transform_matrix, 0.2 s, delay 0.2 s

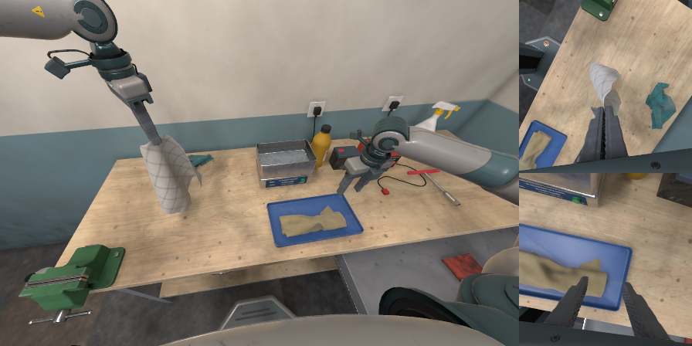R 461 -390 1065, 7 -3 -100, 9 -100 4, 59. L 565 224 1282, -1 0 -100, 78 62 0, 3. Base. Head -8 48. Camera 133 -12 1581, 66 -9 -75, -14 -99 0
right matrix: 0.994 0.086 0.070 0.461 0.088 -0.996 -0.032 -0.390 0.067 0.038 -0.997 1.065; gripper: 0.059
left matrix: -0.621 0.784 -0.008 0.565 0.784 0.621 0.003 0.224 0.007 -0.005 -1.000 1.282; gripper: 0.003
base: 0.000 0.000 0.000
head: -0.140 0.839

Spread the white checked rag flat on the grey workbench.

right matrix: 0.981 0.153 0.119 0.486 0.153 -0.988 0.011 -0.296 0.119 0.007 -0.993 1.062
left matrix: -0.705 0.709 -0.005 0.565 0.709 0.705 0.004 0.218 0.006 -0.001 -1.000 1.282; gripper: 0.000
